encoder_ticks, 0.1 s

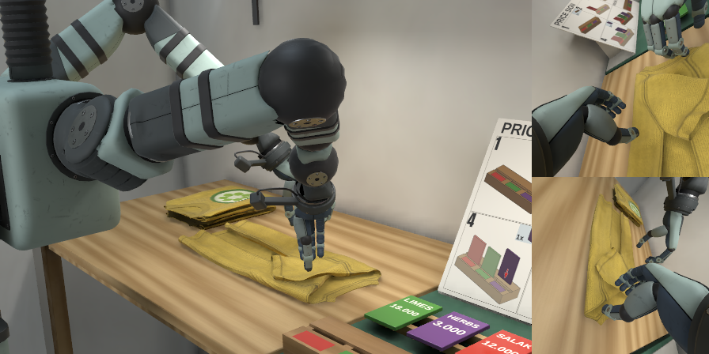R joints 146 69 22 134 33 0 -86, 381 -224 67, -1 -2 -100, 62 78 -3, 38, tips 12 14 105, 17 64 105, 3 65 105, -11 65 102. L joints 131 -12 33 98 1 1 -27, 490 -102 81, 2 -1 -100, -63 78 -2, 38, tips 13 -14 104, 18 -65 105, 4 -65 106, -10 -65 102. Torso joints 672. Base. Camera -329 -1055 465, 59 77 -23, 79 -62 -5
3712,2831,2300,3577,2421,2045,1074,38,12,14,105,17,64,105,3,65,105,-11,65,102,3539,1914,2420,3159,2065,2060,1744,38,13,-14,104,18,-65,105,4,-65,106,-10,-65,102,672,0,0,2048

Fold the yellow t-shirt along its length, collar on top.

3706,2840,2293,3561,2413,2014,1017,38,12,14,105,17,65,105,3,65,105,-11,65,102,3489,1900,2453,3091,2068,2036,1684,38,13,-14,104,18,-65,105,4,-65,105,-10,-65,102,672,0,0,2048
